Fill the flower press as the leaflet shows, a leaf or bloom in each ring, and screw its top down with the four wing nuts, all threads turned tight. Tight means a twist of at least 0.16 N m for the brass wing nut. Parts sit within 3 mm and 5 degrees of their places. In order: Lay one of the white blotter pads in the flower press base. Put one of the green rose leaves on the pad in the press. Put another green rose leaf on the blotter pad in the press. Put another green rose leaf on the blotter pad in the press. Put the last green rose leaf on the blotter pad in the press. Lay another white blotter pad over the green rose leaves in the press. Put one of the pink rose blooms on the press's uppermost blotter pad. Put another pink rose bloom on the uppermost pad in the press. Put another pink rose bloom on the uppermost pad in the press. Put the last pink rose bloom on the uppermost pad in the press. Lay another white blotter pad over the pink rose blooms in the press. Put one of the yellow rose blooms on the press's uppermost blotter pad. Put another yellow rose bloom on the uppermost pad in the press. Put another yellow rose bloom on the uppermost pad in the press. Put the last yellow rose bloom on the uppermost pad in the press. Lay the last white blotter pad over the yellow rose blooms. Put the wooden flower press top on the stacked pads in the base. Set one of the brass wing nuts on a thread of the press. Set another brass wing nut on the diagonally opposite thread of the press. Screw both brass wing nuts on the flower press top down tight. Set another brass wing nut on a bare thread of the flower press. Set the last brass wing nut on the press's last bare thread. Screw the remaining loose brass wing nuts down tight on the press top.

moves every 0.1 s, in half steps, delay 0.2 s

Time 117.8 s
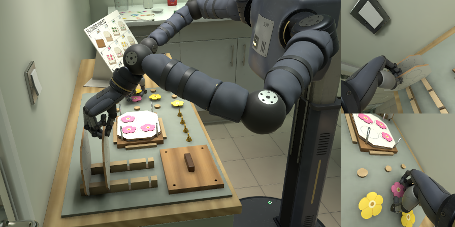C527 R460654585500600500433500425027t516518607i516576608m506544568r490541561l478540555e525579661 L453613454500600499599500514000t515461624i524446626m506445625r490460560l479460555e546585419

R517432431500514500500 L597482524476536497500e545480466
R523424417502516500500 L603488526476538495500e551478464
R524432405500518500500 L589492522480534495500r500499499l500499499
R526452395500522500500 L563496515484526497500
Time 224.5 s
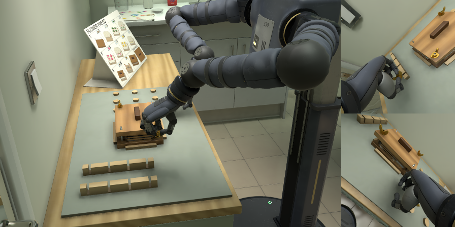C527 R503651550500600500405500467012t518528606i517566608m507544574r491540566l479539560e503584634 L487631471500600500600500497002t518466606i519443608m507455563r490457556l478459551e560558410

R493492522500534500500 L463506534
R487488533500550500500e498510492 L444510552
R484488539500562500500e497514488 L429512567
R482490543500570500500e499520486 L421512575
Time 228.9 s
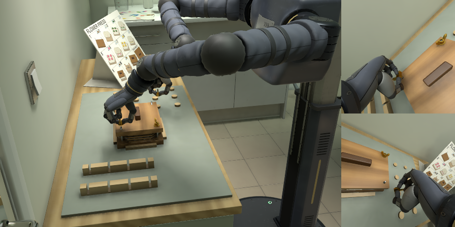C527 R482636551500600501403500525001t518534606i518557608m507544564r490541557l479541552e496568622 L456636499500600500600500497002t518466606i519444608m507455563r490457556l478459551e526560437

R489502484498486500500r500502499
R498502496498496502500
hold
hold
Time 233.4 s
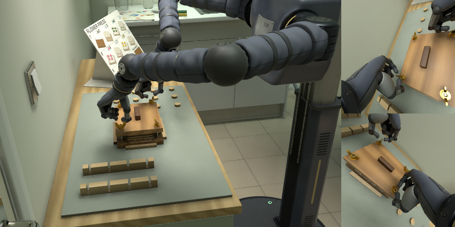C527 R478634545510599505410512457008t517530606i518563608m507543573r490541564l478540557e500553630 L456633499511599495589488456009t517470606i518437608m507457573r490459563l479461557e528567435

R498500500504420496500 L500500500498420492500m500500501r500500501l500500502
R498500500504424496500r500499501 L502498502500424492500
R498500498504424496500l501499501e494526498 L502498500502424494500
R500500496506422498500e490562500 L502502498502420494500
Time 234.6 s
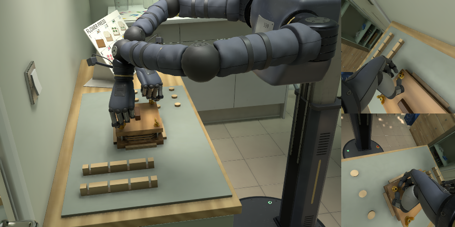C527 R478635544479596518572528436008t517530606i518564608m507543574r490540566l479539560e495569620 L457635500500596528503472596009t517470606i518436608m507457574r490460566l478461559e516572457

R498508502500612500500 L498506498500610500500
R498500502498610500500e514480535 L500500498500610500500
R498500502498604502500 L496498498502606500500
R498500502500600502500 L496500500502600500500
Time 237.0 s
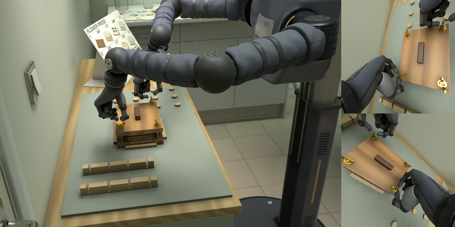C527 R479633545528596510410529468008t518531606i518564608m507543574r490540566l479539560e499570629 L456633499525596485582471450007t517469606i518437608m507457574r490460566l478461559e523571441

R500500498500396500500 L502500500500396500500
R500498498498396500500 L502498502500396500500e485488525
R500500498498396498500 L504500500500394498500
R500500496500394500500 L504500500500394498500e480496537
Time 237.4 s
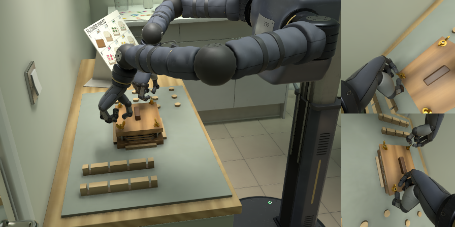C527 R478633545512595527459530414008t517531606i518564608m507543574r490540566l479539560e500572631 L457633499528596507593471523007t517469606i518437608m507457574r490460566l478461559e522567444

R502500496500390500500 L504502500498390500500
R502502498500386500500 L502502502498386500500
R504512500500384500500e484510459 L502510504500384498500e482516553
R504520500500390500500e486508457 L502520504500390498500e482520549
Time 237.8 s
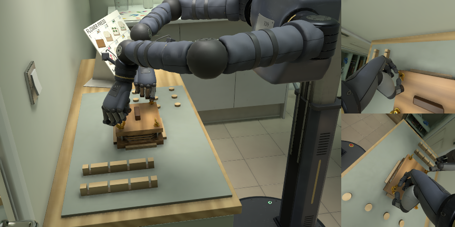C527 R477633545492596529526530408008t517531606i518564608m507543574r490540566l479539560e498573626 L457633500516596524555471578007t517469606i518437608m507457574r490460566l478461559e518567450

R502514498500428500500 L502516502500430500500
R500504498500474500500 L502506500500474500500
R500500500500496500500
hold
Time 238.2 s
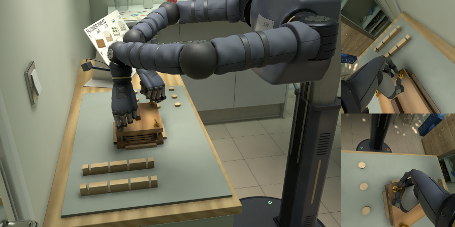C527 R477636544475596515582529450008t517531606i518564608m507543574r490540566l479539560e495576618 L456636501496596529488471595007t517469606i518437608m507457574r490460566l478461559e515571459

R500500500500506500500 L500500502500506500500
R498508500500544500500 L500508500500546500500
R498516502500590500500 L500516498500590500500
R498514502500612500500e516498545 L498512498500612500500e516488457
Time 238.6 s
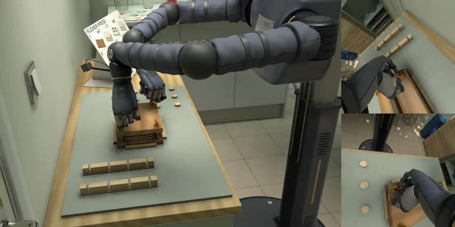C527 R477636544475596515582529450008t517531606i518564608m507543574r490540566l479539560e495576618 L457636501496596529487471595007t517469606i518437608m507457574r490460566l478461559e515571459

R496504502500616502500e516488541 L498504498500616500500e516484453
R498502502500612502500 L496500500500612500500
R498502504498608500500 L496502500502606500500
R498502504498606500500 L496502500502604500500t500501501e517496465
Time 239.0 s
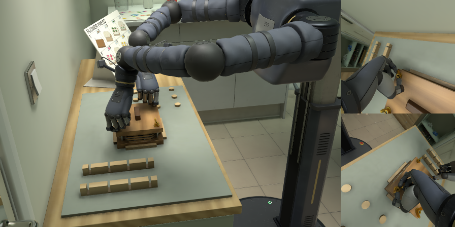C527 R478639545496595530514530406008t517531606i518564607m507543574r490540566l479539560e499575628 L457638500520596521565471570008t518469606i518436608m507457574r490460566l478461559e519569448

R500500504500604500500t501499501i499499501 L498500500500606500500
R500500504500604498500 L498500502500604500500
R500500504500604500500 L498500504502602500500t499500500i500500499
R502502504500602500500t501500500i500499500 L498500502500602500500e502512498
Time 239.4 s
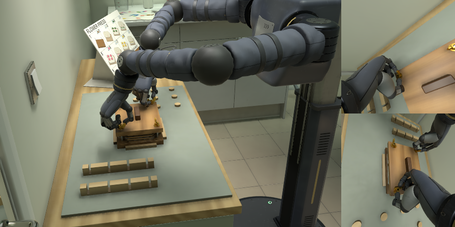C527 R478639545515596525449529419008t517530606i518564608m507543574r490540566l479539560e500576631 L457638499530595503595470511009t518470607i518436608m507457574r490460566l478461559e522569443

R504502504500600500500 L498500502500600502500
R504502504500602500500 L498500504502600502500i500501500
R504502500500602498500 L500500500500602500500t499499499i500501500
R504500500500604498500e486514457 L500500500500604500500e483516533
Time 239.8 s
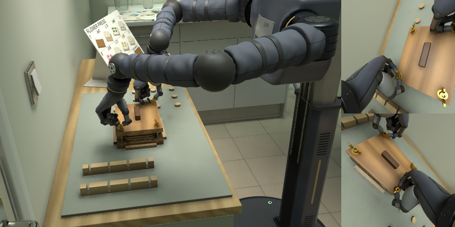C527 R479639545528596506407529478009t518530607i518564608m507543574r490540566l479539560e499577628 L456638499524595482576470442009t518471607i518436607m507457574r490460566l478461559e523572442

R504500500502608498500t500501499 L500500502500610500500t498498499
R504500500502610500500i500499499e486510451 L500500502500612500500
R502496500500544500500 L500494502500546500500
R498488498500450500500 L498486500500452498500e507484480
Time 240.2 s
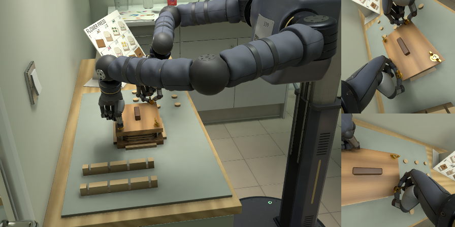C527 R479639545525596484420530552009t518530607i518564609m507543574r490540566l479539560e496581620 L455638499503596471511471405009t518470606i518436608m507457574r490460566l478461559e520577449

R498482500500402500500 L500480496498402498500
R500480500500394500500e512470546 L502480498498392500500
R498482500500396500500e512470540 L502482498500394500500t501501500
R496486498500398500500e514482539 L502488498500398500500
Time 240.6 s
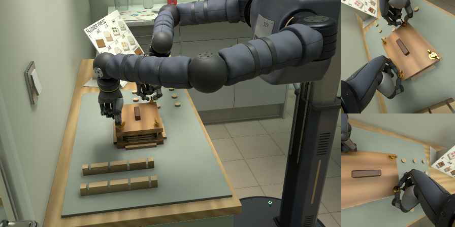C527 R479637545527596488413529539008t518530606i518563608m507543574r490540566l479539560e496578621 L455636499508595471524470408007t516469606i518437608m507457574r490460566l478461559e520574447

R498492498498398500500e513488531 L500494498500398500500
R498496498498396500500 L500494498500396500500
R500498498498396500500 L504500498500396500500
R498498498498396500500 L502500500500396500500
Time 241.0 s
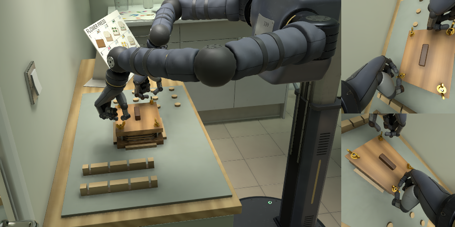C527 R479634545526595514415530457008t518530606i518563608m507543574r490540566l479539560e499573630 L456633499527595488587470461008t517470606i518437608m507457574r490460566l478461559e523567441

R498500498500394500500 L502500500500394500500
R500502498500394500500 L502500498500394500500e483488531
R502502496498396500500 L504500500500394500500
R502500496498392500500 L504498502498392500500
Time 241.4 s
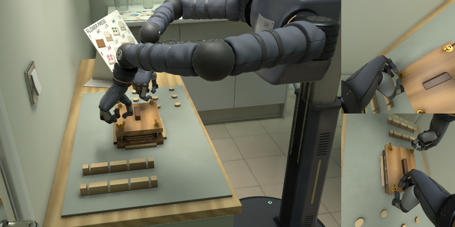C527 R478633545512595527463530412008t518530606i518563608m507543574r490540566l479539560e500573631 L457633499528596508592470526008t517470606i518437608m507457574r490460566l478461559e522566444

R502500498500388500500e484504465 L504500502498388498500e476506547
R502506498500384500500 L502508504500384498500
R502516500500384500500 L502518504500384500500e482520549
R502524500500446500500 L502524502500446500500
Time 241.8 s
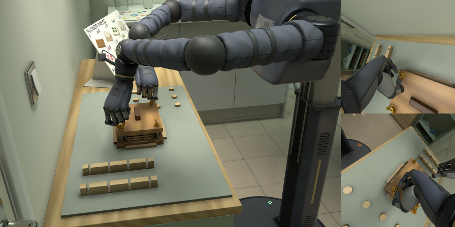C527 R478634545488596527540529413008t518530606i518563608m507543574r490540566l479539560e498575625 L457633500513596526542471586008t517470606i518437608m507457574r490460566l478461559e517565452

R498524500500540500500e507506516 L500524498500542498500
R498516502500598502500e514500535 L500516498500600498500
R498506502500614502500i500500501e516494541 L500506498500614500500
R496504502500614500500 L496502500502612502500
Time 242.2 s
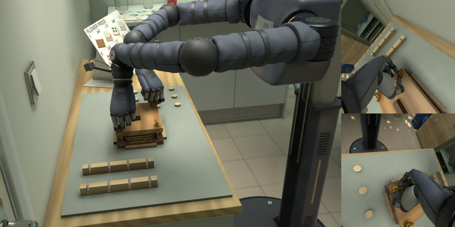C527 R477638544481596521566529430008t518530606i518563607m507543574r490540566l479539560e496578621 L457638500504596529513471595008t517470606i518437608m507457574r490460566l478461559e516568457

R496502502500610500500t500500501 L496502500502608500500
R498500504498606500500 L496502500500606500500
R500500504498606500500 L498500502500606500500e515500469
R500502504500606500500t501500500 L498500502502606500500t499499501
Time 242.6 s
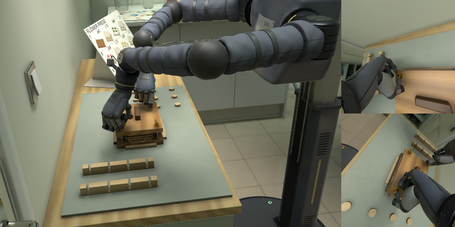C527 R478639545506595529481530406008t517530606i518563608m507543574r490540566l479539560e500576630 L457638499527595514584470545009t518470606i518436608m507457574r490460566l478461559e521568446

R500500504500604500500 L498500502502602500500
R502500502500602500500 L498500502500600502500i500501500
R502502504502600500500i500500499 L498500502500602502500e498516502
R502502502502600500500 L498500502500602500500
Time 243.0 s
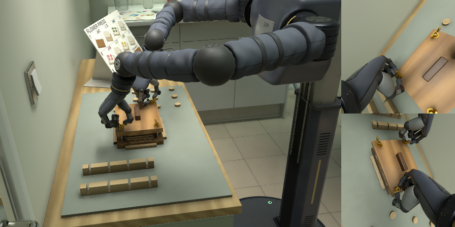C527 R479639545525596516420529448008t517530607i518564608m507543574r490540566l479539560e500578630 L457638499529595491591470471009t518470607i518436608m507457574r490460566l478461559e523570442

R502500500500602500500 L498500502502602500500t499499499
R502500500500604500500 L498502502502604500500
R504500500500608500500i499499500e488518454 L500502502500608500500e484514539
R504500500500612498500e486502453 L500500502500612500500
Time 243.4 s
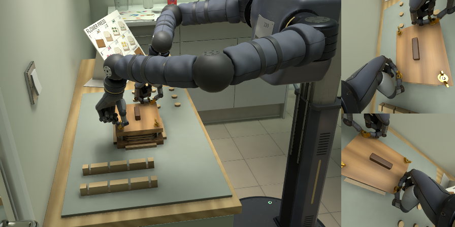C527 R479639545529596497405529510009t517530607i518564608m507543574r490540566l479539560e498580625 L456638499517596475552470420009t518470607i518436608m507457574r490460566l478461559e522574444

R502498500500570498500e487476471 L500496502500570500500
R500492500500478500500e494460502 L498490500500480500500t499499499
R498484498500412500500 L498482498498412500500
R498478500500392500500 L502478496498392498500
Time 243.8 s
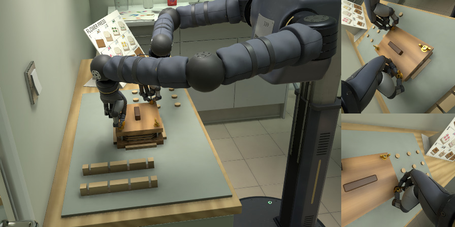C527 R479639544520595478434530569009t517530607i518564608m507543574r490540566l479539560e496580617 L455638499496596471488471405008t518470607i518437608m507457574r490460566l478461559e518576452

R498480500500394500500 L502480498500394500500e515466465
R498486500500398500500i500499500 L500486498500398500500t500501501e511462476
R498492498500398500500i500499500 L500492498500400500500e507466484
R498496498498398500500i500500499 L502496498500398500500
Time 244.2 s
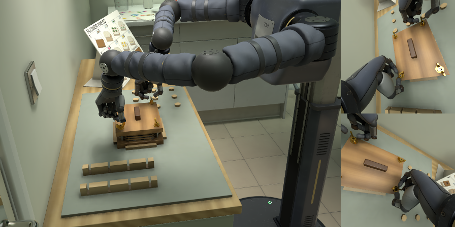C527 R479635545530596498405530508008t518530607i518564608m507543574r490540566l479539560e497574625 L456634499517595476554470421007t517469606i518437608m507457574r490460566l478461559e522571444

R498498498498400500500i500501500 L502498498500398500500
R500498498498400500500 L502500498500398500500
R500500498500396500500 L502500500500396500500e489484520
R498500498500396500500 L504500500500394500500
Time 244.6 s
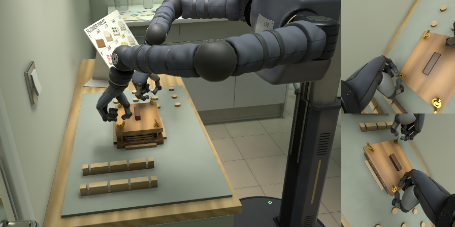C527 R478634545521595521433530432008t518530607i518564608m507543574r490540566l479539560e500572631 L457633499530595497595470491008t517470607i518437608m507457574r490460566l478461559e522564443

R500500496498396500500 L502500500500394500500e483488535
R502500498498394500500 L502500500498394500500
R502500500500388500500 L502498502498390498500
R502502498500384500500 L504502504500386498500
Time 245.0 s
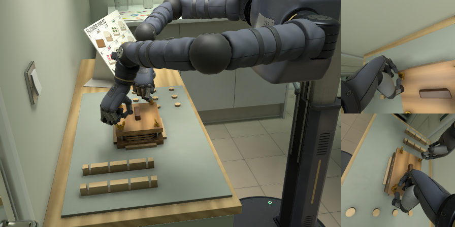C527 R478634545500596529502529404008t518530607i518564608m507543574r490540566l479539560e499574628 L457634500522596519573471562008t517470607i518437608m507457574r490460566l478461559e519562449

R504514498500384500500e484508455 L504514504500384498500e480518549
R504520498500400500500e486504457 L502520502500398500500e482520543
R502514498500442500500 L502514502500444500500
R500504500 L502504502500484500500
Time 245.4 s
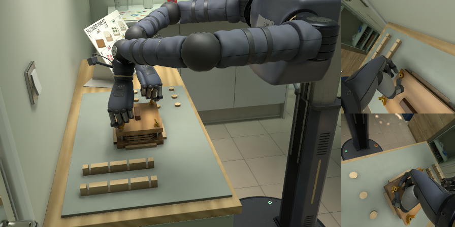C527 R478635544478596519574529439008t518530607i518564608m507543574r490540566l479539560e496576619 L457635500500596529501471596008t517470607i518437608m507457574r490460566l478461559e515566459

hold
hold
hold
R498510500500550500500 L498510498500550500500
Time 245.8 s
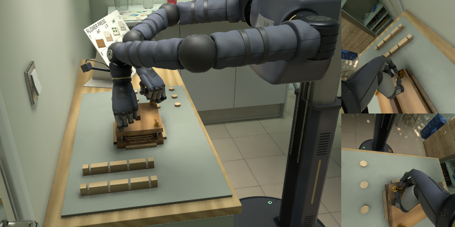C527 R477637544475596515583529452008t518530607i518564608m507543574r490540566l479539560e495577618 L457636501495596529486471594008t517470607i518437608m507457574r490460566l478461559e515567460

R498518500500598500500 L498518496500598500500e512494463
R498512502500614502500 L500512496500614500500e514490457
R496504504500616502500i500499500 L498502500500614500500e518490455
R498502504498612500500 L498502500500610500500
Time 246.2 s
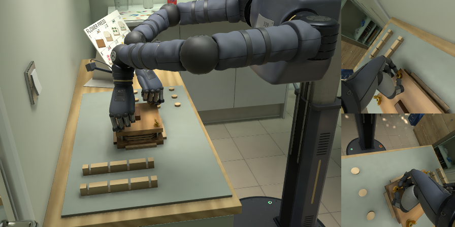C527 R478639544485596525551530419009t518530607i518564608m507543574r490540566l479539560e498578624 L457638500510596528531471591008t517470607i518436608m507457574r490460566l478461559e517566454

R498502504498606500500 L498502500502608500500e518500459
R498502504500606500500e509502518 L498502500502606500500
R500500504500606500500 L498500500500604500500
R500500504500604500500 L498500502500604500500e509510480
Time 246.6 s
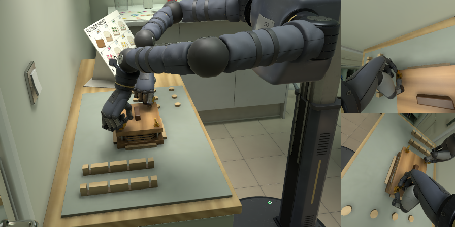C527 R478639545508596528474529408009t517530606i518564608m507543574r490540566l479539560e500577630 L457639499528595511588470537008t518470607i518436608m507457574r490460566l478461559e521565445

R502500504500602500500 L496500502502602500500t500500499
R502500502500602500500 L498500502502600500500
R502500502500602500500t500501500 L498500502502600500500t500499499
R502500502500602500500 L498500502502602502500e493520512
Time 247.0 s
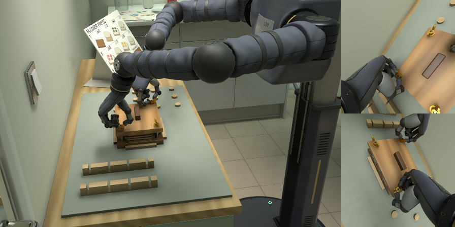C527 R479639545526596514416529454009t517530607i518564608m507543574r490540566l479539560e500578629 L457639499528595489588470464009t518470606i518436608m507457574r490460566l478461559e522569442

R504500500500602500500i500498500e486512461 L500500502500604502500t499499500
R504500500500604500500 L500500502500604500500
R504502500500608498500t501501499e488520454 L500500502500608500500t498499500
R504502498500606498500e484494455 L500500504500608500500
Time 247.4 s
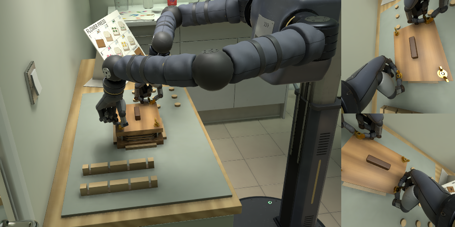C527 R479639545528596494406529517009t517530607i518564608m507543574r490540566l479539560e498581624 L456639499514596474546471416008t519470606i518436608m507457574r490460566l478461559e521572445

R502494498502536500500e487464481 L500494502500538500500
R500488498502444500500i499498499 L498486498500444498500
R498482500500400498500i499500499 L500480496498400498500
R498480500500394498500i500501500 L502480498498394500500e520468457
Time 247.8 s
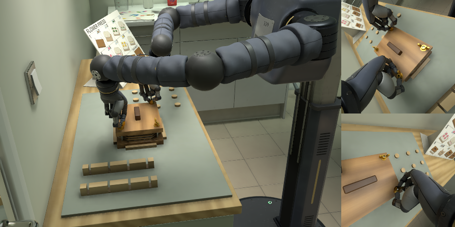C527 R479639544520596479432529567008t517530606i518563608m507543574r490540566l479539560e496580617 L455638499497596471490471405008t518470607i518437608m507457574r490460566l478461559e518575451

R498482500500396500500t500499501 L502484498500396500500t501500500e517462465
R498488498500398500500 L500488498500398500500
R498492498498398500500 L500492498500398500500
R498496498498400500500 L502496498500398500500
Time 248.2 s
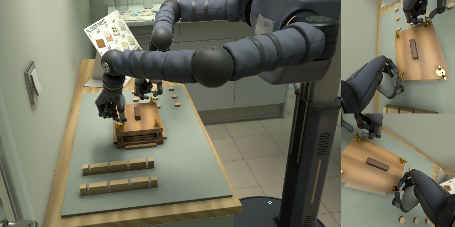C527 R479635545529596503405529491007t518531606i518563608m507543574r490540566l479539560e498574627 L456634499521595479567470432008t517469606i518437608m507457574r490460566l478461559e522567442

R500498498500400500500 L502498498500398500500e496472508
R500500498500398500500 L502500500500398500500
R500500498498396500500 L502500500500396500500
R500500498498394500500e496500490 L504500500500394500500
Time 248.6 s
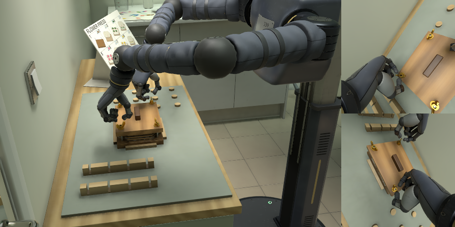C527 R479634545519595523438530427008t518530607i518563608m507543574r490540566l479539560e500574631 L457633499530596499596470498008t518469606i518437608m507457574r490460566l478461559e522562443

R500500498500394500500 L504500500498394500500
R500500498500392502500 L502500502498392498500e480498545
R502500498500388500500 L502500502500388498500
R502506498500384500500 L502506502500384500500e480510549
